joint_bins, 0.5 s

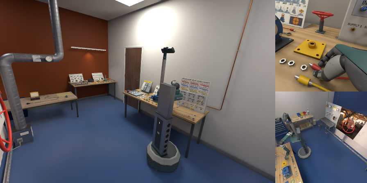R joints -49 87 96 -49 48, 382 417 794, -13 53 -84, 98 21 -2, 10, tips 16 30 124, 16 64 125, 7 45 62. Torso joints 855. Base. Camera -1212 -1176 1711, 46 84 -28, 88 -47 5

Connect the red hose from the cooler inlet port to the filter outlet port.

128 129 127 128 128 3 127 131 127 128 124 128 128 126 138 128 128 128 128
